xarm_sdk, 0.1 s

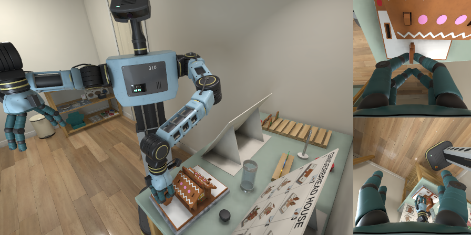R 383 -361 362, 0 0 -100, -86 50 0, 112, tips 19 -66 131, 19 66 131, -19 66 131, -19 -66 131. L 496 -35 85, -3 -1 -100, 93 37 -3, 2, tips 19 8 131, 19 -10 132, -19 -5 130, -19 7 130. Base. Camera 919 -50 606, -87 19 -45, 25 96 -8
right.set_servo_cartesian([382.7, -361.0, 362.5, 180.0, -0.1, -120.2])
right.set_gripper_position(850)
right.move_thumb(18.6, -65.9, 131.1)
right.move_index(18.6, 65.8, 131.2)
right.move_middle(-18.6, 65.7, 131.2)
right.move_ring(-18.6, -65.7, 131.2)
left.set_servo_cartesian([496.2, -34.6, 84.6, -178.2, 0.0, 112.0])
left.set_gripper_position(16)
left.move_thumb(18.6, 8.1, 131.3)
left.move_index(18.6, -10.2, 131.6)
left.move_middle(-18.6, -5.0, 130.4)
left.move_ring(-18.6, 6.7, 130.3)
base.move(0.0, 0.0, 0.0)

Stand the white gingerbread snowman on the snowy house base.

right.set_servo_cartesian([382.7, -360.9, 362.5, 180.0, -0.1, -120.2])
right.move_thumb(18.6, -65.8, 131.2)
right.move_index(18.6, 65.7, 131.2)
left.set_servo_cartesian([496.1, -34.7, 83.2, -178.2, 0.0, 112.0])
left.set_gripper_position(31)
left.move_thumb(18.6, 10.1, 131.3)
left.move_index(18.6, -12.8, 131.6)
left.move_middle(-18.6, -7.1, 130.4)
left.move_ring(-18.6, 8.7, 130.3)
base.move(-0.1, 0.1, 0.0)
